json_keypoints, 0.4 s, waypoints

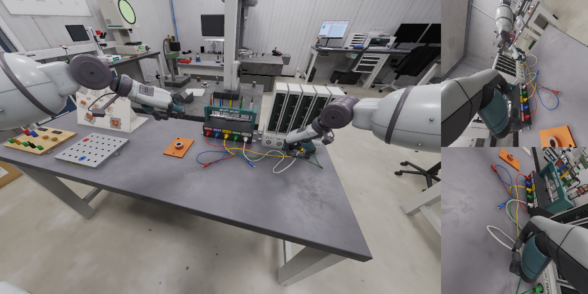R 751 -182 80, 4 -31 -95, 46 85 -25, 0, tips 23 46 132, 27 72 135, 9 56 79. L 657 337 250, 52 -1 -86, -25 95 -16, 9, tips 24 -37 133, 26 -79 135, 9 -54 92. Base. Camera 216 22 535, 73 20 -65, 26 -96 0
{"right": {"points": [746.6, -145.4, 194.4, 746.8, -190.8, 82.9, 756.1, -173.8, 77.8], "thumb": [22.9, 45.9, 131.7], "index": [27.0, 72.0, 134.6], "middle": [8.6, 55.8, 78.6]}, "left": {"points": [595.1, 338.9, 352.5, 653.4, 351.5, 247.3, 660.7, 323.3, 252.1], "thumb": [24.4, -36.8, 133.2], "index": [26.4, -79.2, 134.8], "middle": [8.9, -54.2, 92.5]}, "base": [0.0, 0.0, 0.000]}

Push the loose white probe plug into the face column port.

{"right": {"points": [791.0, -140.3, 158.8, 810.3, -188.3, 50.0, 812.1, -169.4, 43.8], "thumb": [28.4, 69.1, 118.8], "index": [32.1, 49.8, 120.4], "middle": [8.7, 55.9, 78.6]}, "left": {"points": [595.5, 339.0, 353.5, 654.0, 351.2, 248.4, 661.2, 323.4, 253.2], "thumb": [24.3, -36.9, 133.2], "index": [26.2, -80.0, 134.8], "middle": [8.9, -53.9, 91.9]}, "base": [0.1, 0.0, 0.000]}
